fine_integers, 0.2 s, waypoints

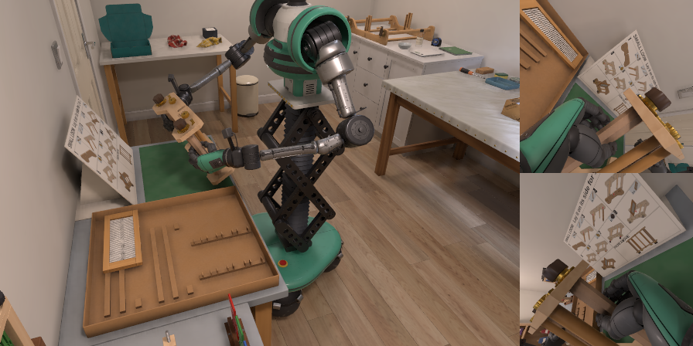R 465 -61 169, -14 99 2, 90 14 -42, 18, tips 16 31 124, 21 64 125, 4 64 126, -13 65 121, -28 63 109. L 425 189 174, 16 -99 -2, -89 -15 44, 19, tips 15 -29 124, 22 -63 125, 5 -63 125, -13 -65 121, -28 -62 109. Base. Camera 565 1252 750, -27 -80 -54, -95 32 0
46500,-6066,16936,-12832,-9559,-7808,1773,1589,3144,12389,2094,6437,12546,403,6396,12551,-1255,6547,12128,-2776,6316,10882,42541,18906,17398,14906,-7713,9866,1867,1522,-2934,12395,2217,-6275,12535,463,-6328,12511,-1265,-6518,12110,-2802,-6214,10870,0,0,0

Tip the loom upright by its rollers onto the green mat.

47366,-7584,16362,-14013,-7585,-6113,273,1899,6428,10955,1996,4583,11920,413,5457,12228,-1235,6134,11997,-2661,6083,10843,43863,17738,17006,15592,-5744,7897,425,2021,-6230,10996,1992,-4522,11925,480,-5538,12206,-1224,-6097,11984,-2601,-6014,10870,20,-35,6
